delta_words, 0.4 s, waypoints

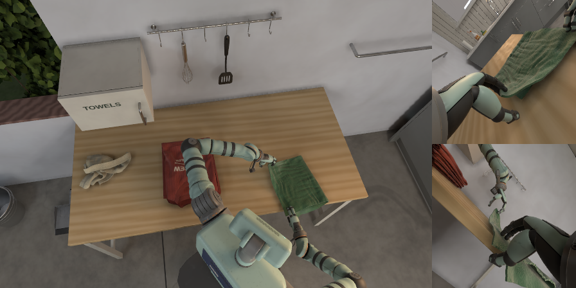R 377 1534 397, -11 71 70, -11 -70 70, 43, tips 13 12 105, 17 67 105, 3 68 105. L 274 1463 639, 8 100 1, -98 9 -16, 45, tips 13 -10 105, 17 -68 105, 3 -68 105. Base. Camera 2335, 0 89 46, 100 0 0

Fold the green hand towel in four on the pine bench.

R right 0 close 17t501515498i500489499m500493499 L right 0 open 1t500500500i500500499m500499500 B500500500
